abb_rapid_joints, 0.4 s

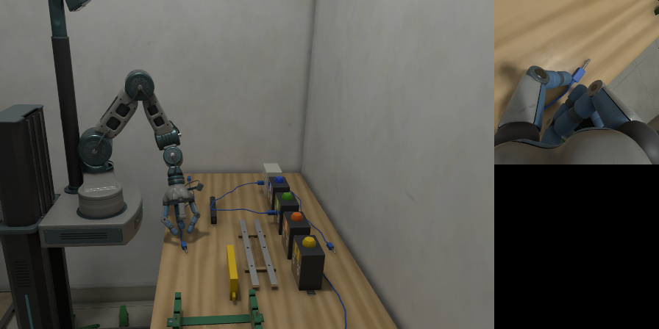R joints -105 95 29 136 33 10 169, 317 25 54, 13 -53 -84, -97 -23 0, 29, tips 0 -24 158, -23 0 99, 0 24 158, 10 0 138. Torso joints 587. Base. Camera 373 -1263 770, 12 93 -34, 99 -11 4
MoveAbsJ [-104.5,95.2,29.2,136.2,33.4,10.0,168.7], vmax, fine, tool0;
g_MoveTo 28.9;
Set_thumb [0.0,-23.9,157.6];
Set_index [-23.0,0.0,98.7];
Set_middle [0.0,24.0,157.7];
Set_ring [10.0,0.0,138.2];
Set_torso [586.7];
Set_base [0.0,0.0,0.0];

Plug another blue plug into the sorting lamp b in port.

MoveAbsJ [-105.8,100.4,37.0,132.9,32.6,4.0,167.6], vmax, fine, tool0;
Set_thumb [0.0,-23.7,157.5];
Set_index [-23.3,0.0,98.9];
Set_middle [0.0,24.1,157.7];
Set_ring [11.5,0.0,137.1];
Set_torso [589.5];
